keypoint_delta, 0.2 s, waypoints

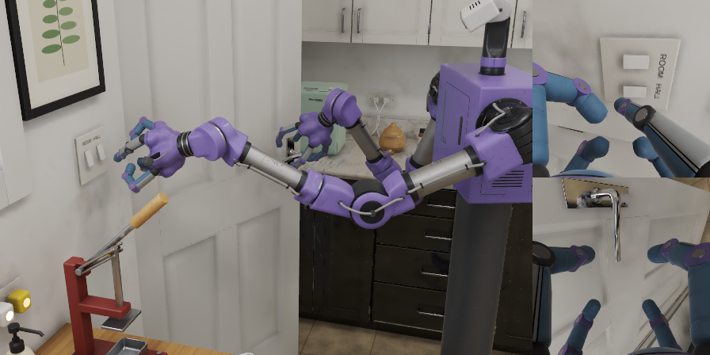R 95 639 2021, -50 72 48, -12 50 -86, 99, tips 0 -59 179, 59 0 179, 0 60 179, -59 0 179. L -366 473 1452, -92 26 30, -40 -69 -61, 15, tips 0 0 179, 34 0 132, 0 -35 132, -34 0 132. Camera 1716, 0 34 94, 100 1 0

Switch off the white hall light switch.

R500500500500502496501498504t500500500i500500500m500500500r500500500 L499501497499497498502503503i500500500m500500500r500500500
